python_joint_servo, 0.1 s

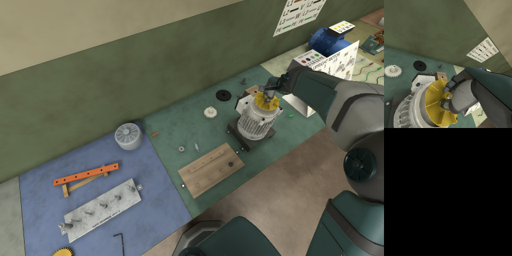R joints -46 33 88 22 0, 503 482 1060, 0 0 -100, 69 72 0, 16, tips 15 32 124, 21 62 125, 4 65 125. Torso joints 671. Base. Head 58 58. Camera -23 232 1609, 28 45 -85, 85 -53 0
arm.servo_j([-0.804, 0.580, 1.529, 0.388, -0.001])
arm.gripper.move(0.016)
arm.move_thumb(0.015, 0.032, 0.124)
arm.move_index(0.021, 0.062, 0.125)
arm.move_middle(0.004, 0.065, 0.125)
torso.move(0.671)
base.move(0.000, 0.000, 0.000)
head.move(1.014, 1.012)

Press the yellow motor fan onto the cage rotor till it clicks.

arm.servo_j([-0.805, 0.591, 1.541, 0.365, -0.001])
arm.gripper.move(0.001)
arm.move_thumb(0.016, 0.050, 0.118)
arm.move_index(0.021, 0.052, 0.121)
arm.move_middle(0.004, 0.058, 0.122)
head.move(1.012, 1.011)
